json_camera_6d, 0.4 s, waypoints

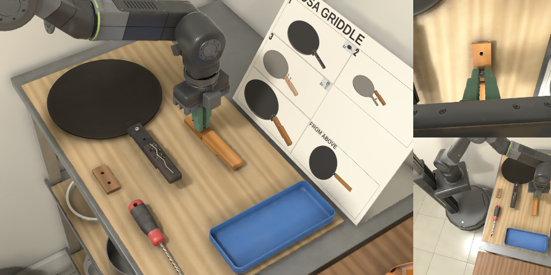R -10 -31 1334, 0 68 73, 79 -45 42, 8. Camera 996, 0 -68 -73
{"arm": {"position": [-0.010, -0.031, 1.334], "rotation": [-0.616, -0.576, 0.537, 0.788, -0.450, 0.421], "gripper": 0.008}}

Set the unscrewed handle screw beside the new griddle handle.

{"arm": {"position": [-0.010, -0.027, 1.338], "rotation": [-0.616, -0.577, 0.537, 0.788, -0.449, 0.422], "gripper": 0.023}}
